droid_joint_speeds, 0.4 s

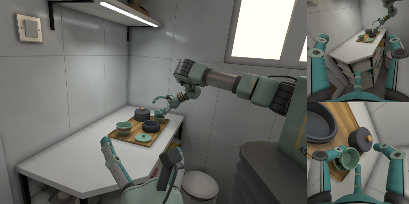R joints 100 32 115 89 103 98 91, 441 -714 849, 78 -21 -59, 4 -92 38, 72, tips 0 -41 147, 44 25 146, -35 20 147. L joints 32 28 -18 118 -106 67 -120, 483 35 981, 26 -96 -7, -91 -27 30, 142, tips 0 82 147, 71 -41 147, -71 -41 147. Torso joints 259. Base. Camera 459 324 1202, 2 -96 -29, -100 -4 7

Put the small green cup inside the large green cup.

[-0.06, 0.01, 0.06, -0.03, 0.05, -0.02, -0.01, 0.60, 0.000, 0.000, 0.000, 0.000, 0.000, 0.000, 0.000, 0.000, 0.000, 0.00, 0.00, 0.00, 0.00, 0.00, 0.00, 0.00, 0.00, 0.000, 0.000, 0.000, 0.000, 0.000, 0.000, 0.000, 0.000, 0.000, 0.000, 0.000, 0.000, 0.000]
